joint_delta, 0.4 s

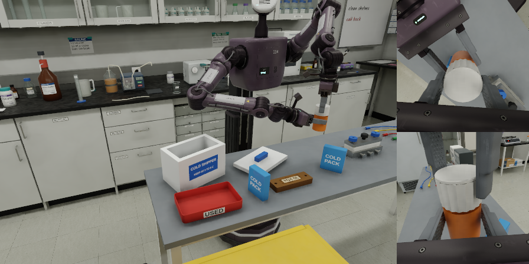R joints 36 56 -58 113 -19 11 -127, 495 -8 218, 34 91 -23, 94 -35 1, 54. L joints 138 -2 -136 92 -40 46 -142, 497 -4 273, 0 0 -100, -54 84 1, 56. Torso joints 801. Base. Camera 1179 -957 629, -82 41 -40, 46 89 -3

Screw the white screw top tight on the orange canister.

R501500500500499501501490 L506493492503513500460512
